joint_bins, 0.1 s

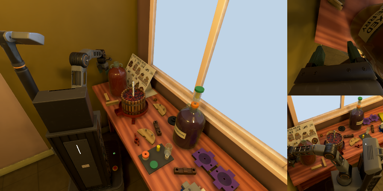R joints 20 19 92 -1 66 19, 502 -166 173, 4 -4 -100, -62 -78 1, 65. Torso joints 360. Base. Camera -800 -256 874, 77 -17 -61, -21 -98 2

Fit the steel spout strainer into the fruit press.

130 140 117 125 126 150 176 128 128 128 128
